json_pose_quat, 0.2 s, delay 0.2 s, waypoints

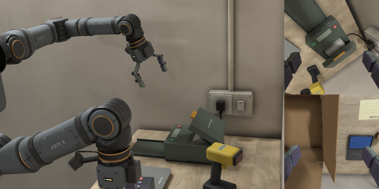R 641 -215 231, 0 0 -100, 0 100 0, 106. L 490 511 299, 29 17 -94, 52 80 30, 106. Camera 935 -815 736, -33 88 -33, 94 32 -8
{"right": {"position": [0.641, -0.215, 0.231], "rotation": [0.001, 0.000, -1.000, 0.001], "gripper": 0.106}, "left": {"position": [0.490, 0.511, 0.299], "rotation": [0.115, 0.294, 0.941, 0.124], "gripper": 0.106}}

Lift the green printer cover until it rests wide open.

{"right": {"position": [0.642, -0.216, 0.230]}, "left": {"position": [0.549, 0.506, 0.226], "rotation": [0.174, 0.487, 0.811, 0.275]}}
